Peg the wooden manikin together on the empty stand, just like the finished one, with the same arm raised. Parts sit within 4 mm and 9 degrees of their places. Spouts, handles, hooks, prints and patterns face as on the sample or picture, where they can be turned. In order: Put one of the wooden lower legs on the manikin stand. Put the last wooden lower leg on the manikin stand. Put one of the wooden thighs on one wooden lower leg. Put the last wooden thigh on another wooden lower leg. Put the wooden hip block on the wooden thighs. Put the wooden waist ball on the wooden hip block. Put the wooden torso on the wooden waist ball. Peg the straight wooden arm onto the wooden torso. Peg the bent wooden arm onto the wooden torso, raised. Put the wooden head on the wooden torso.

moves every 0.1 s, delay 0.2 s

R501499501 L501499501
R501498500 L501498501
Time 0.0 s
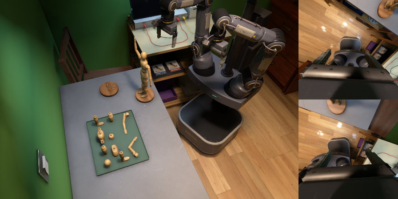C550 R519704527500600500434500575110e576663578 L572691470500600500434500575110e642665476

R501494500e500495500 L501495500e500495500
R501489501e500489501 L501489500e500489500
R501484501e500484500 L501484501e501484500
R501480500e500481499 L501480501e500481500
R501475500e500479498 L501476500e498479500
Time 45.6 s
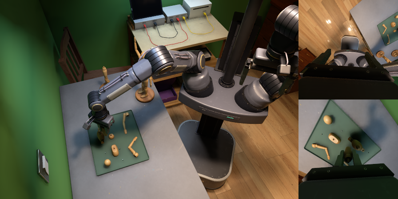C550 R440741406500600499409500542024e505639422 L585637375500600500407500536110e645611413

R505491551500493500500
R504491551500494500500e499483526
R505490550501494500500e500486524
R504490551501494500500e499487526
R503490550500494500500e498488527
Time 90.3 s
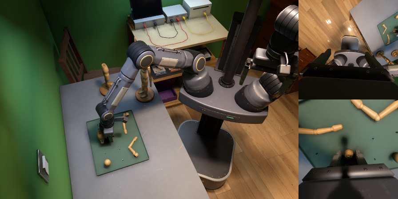C550 R443768407500600500514500401031e487649433 L585637375500600500407500536110e645611413

hold
R501494501
R501485502500501500500
R500476511500506501500
R498469525500513500500
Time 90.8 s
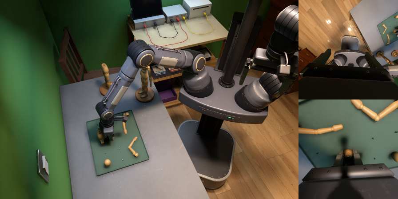C550 R443766408500600499513499401029e487647435 L585637375500600500407500536110e645611413

R496466537500516500500
R495467544501516500500
R494469546501516500500
R494470547500518499500
R495471547500519499500
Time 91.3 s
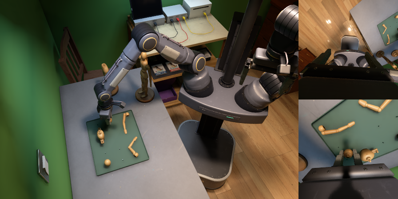C550 R440749427499600500485500401029e492634447 L585637375500600500407500536110e645611413

R495471547500519500500
R495471547500519500500
R494470548500520500500e511488517
R494471546501520500500
R494471547501520500500
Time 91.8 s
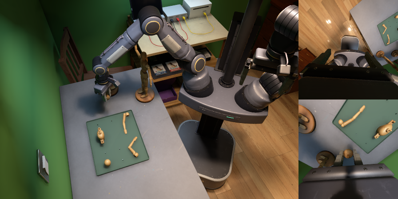C550 R437733453500600499450499413029e498625460 L585637375500600500407500536110e645611413

R495471547500519500500
R495471547500518500500
R495472547500517500500
R494474546500515500500
R495478541500514500500
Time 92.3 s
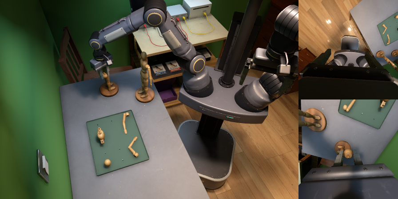C550 R433717479500600499423500436029e502622469 L585637375500600500407500536110e645611413

R497486532501514500500
R498495523501511500500
R500504512500506500500
R501507504
hold
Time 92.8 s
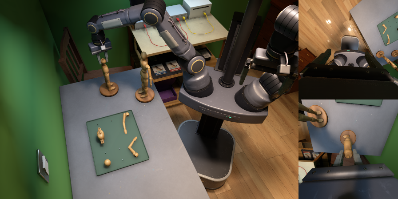C550 R431712494500600500411500455029e499623471 L585637375500600500407500536110e645611413

R501501500
hold
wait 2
R501501501
R502503500500501500500
R502503500
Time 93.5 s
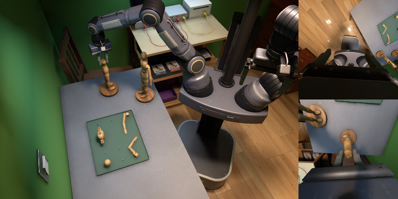C550 R431714494500600500411500455029e498624471 L585637375500600500407500536110e645611413

R501502501
R501502501
R501502500
R502502501
R502503501
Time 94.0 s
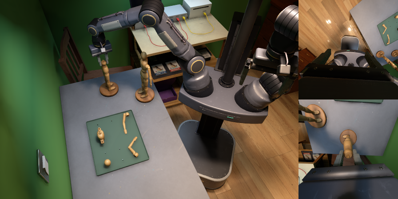C550 R431716494500600500410500456029e498625471 L585637375500600500407500536110e645611413

hold
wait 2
R502505500
R502507500
R502508500
R502508500
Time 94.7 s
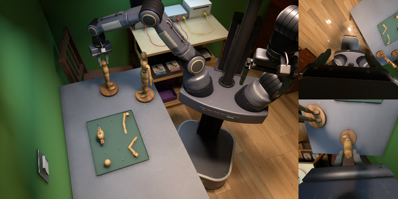C550 R431716494500600500410500456029e497625470 L585637375500600500407500536110e645611413

R502508500
R502507501
R502505501
R502503501
R502501500
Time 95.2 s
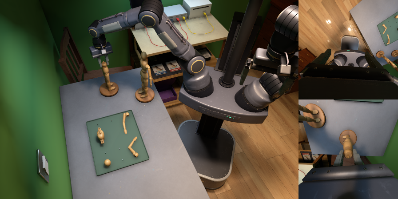C550 R431718494500600500410500456029e497625470 L585637375500600500407500536110e645611413

R502499500500500500500
hold
hold
R501499501500500500525
hold
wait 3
